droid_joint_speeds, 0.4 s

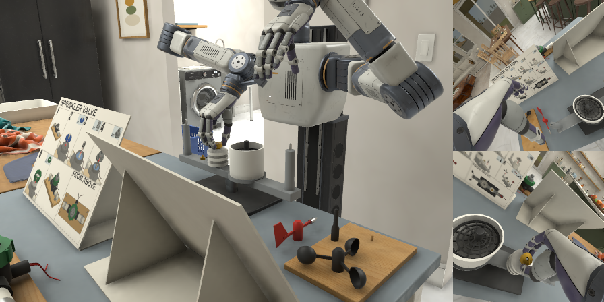R joints 110 8 -103 109 -110 86 -69, 482 59 140, 0 1 -100, 99 -14 0, 22, tips 15 28 124, 24 64 126, 6 66 125, -10 40 61, -21 39 55. L joints 84 52 -35 110 71 -115 41, 502 292 347, 0 0 -100, -100 0 0, 96, tips 15 12 123, 21 -106 124, 4 -106 125, -13 -107 122, -28 -104 102. Torso joints 604. Camera 1124 820 417, -63 -72 -29, -74 67 -3

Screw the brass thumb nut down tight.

[-0.04, -0.23, 0.02, -0.30, 0.30, 0.40, 0.61, 0.75, -0.003, -0.031, 0.006, 0.003, 0.020, 0.004, 0.001, 0.020, 0.005, 0.003, 0.000, 0.003, -0.001, 0.000, 0.003, 0.00, 0.00, 0.00, 0.01, 0.00, -0.01, 0.01, 0.00, 0.000, 0.000, 0.000, 0.000, 0.000, 0.000, 0.000, 0.000, 0.000, 0.000, 0.000, 0.000, 0.000, 0.000, 0.000, 0.000]
